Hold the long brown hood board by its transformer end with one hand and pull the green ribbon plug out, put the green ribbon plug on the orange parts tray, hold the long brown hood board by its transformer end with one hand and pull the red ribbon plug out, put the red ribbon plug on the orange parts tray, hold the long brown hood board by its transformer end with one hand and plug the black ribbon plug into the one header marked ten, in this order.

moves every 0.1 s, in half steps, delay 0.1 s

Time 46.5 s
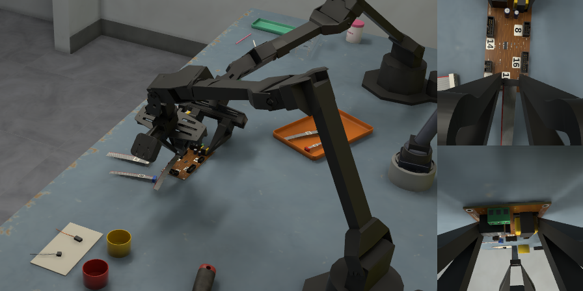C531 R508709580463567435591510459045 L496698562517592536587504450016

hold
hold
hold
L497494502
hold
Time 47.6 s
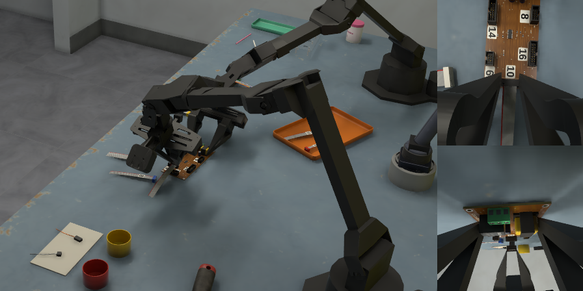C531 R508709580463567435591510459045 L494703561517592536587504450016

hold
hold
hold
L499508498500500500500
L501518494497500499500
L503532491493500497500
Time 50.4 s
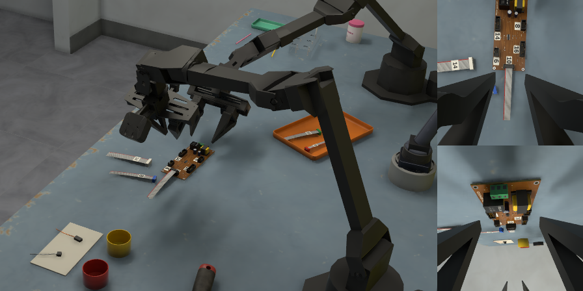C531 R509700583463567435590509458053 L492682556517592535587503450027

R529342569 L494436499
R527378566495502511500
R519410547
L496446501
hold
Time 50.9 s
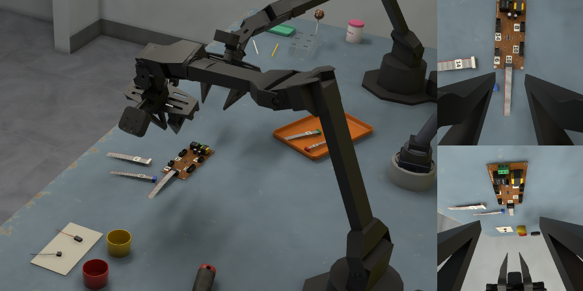C531 R515686593463567436590510458053 L491679555517592535587503450027

hold
hold
hold
hold
hold
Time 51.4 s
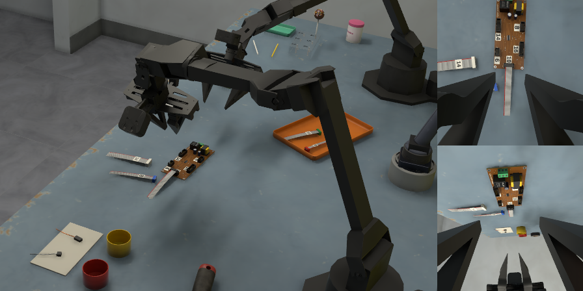C531 R515686594463567436590510458053 L491679555517592535587503450027

hold
hold
hold
hold
hold
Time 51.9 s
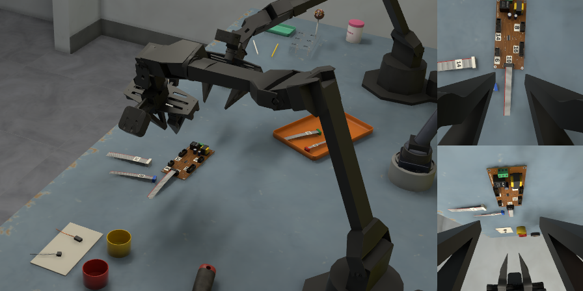C531 R515686594463567436590510458053 L491679555517592535587503450027

done
